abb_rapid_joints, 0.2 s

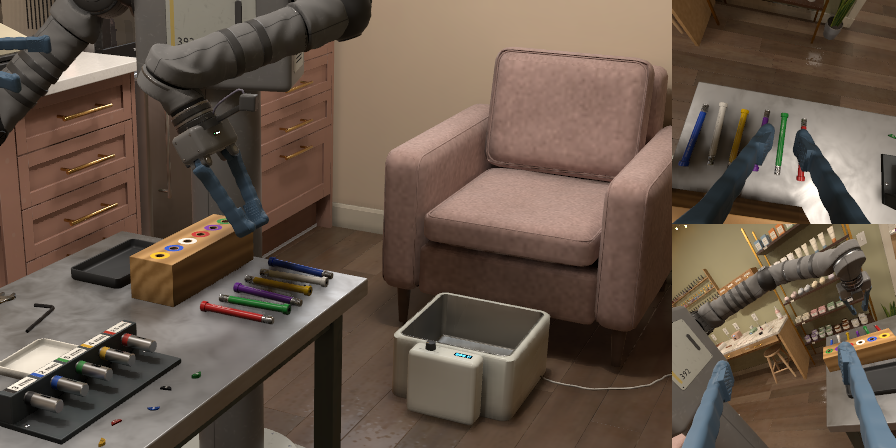R joints 12 37 20 112 -90 114 -68, 398 -251 309, 1 100 -7, 95 -3 -32, 124. L joints 95 13 -109 64 -144 116 85, 680 198 137, 16 51 -84, 95 -31 0, 24. Camera 2224 533 668, -94 -12 -32, -14 99 1
T_ROB_R: MoveAbsJ [12.4,37.4,19.5,111.9,-89.6,114.1,-67.5], vmax, fine, tool0;
T_ROB_R: g_MoveTo 124.0;
T_ROB_L: MoveAbsJ [95.1,13.2,-108.7,64.4,-143.5,115.7,84.7], vmax, fine, tool0;
T_ROB_L: g_MoveTo 24.3;

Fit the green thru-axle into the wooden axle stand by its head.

T_ROB_L: MoveAbsJ [92.3,15.3,-108.5,62.2,-144.2,111.6,84.3], vmax, fine, tool0;
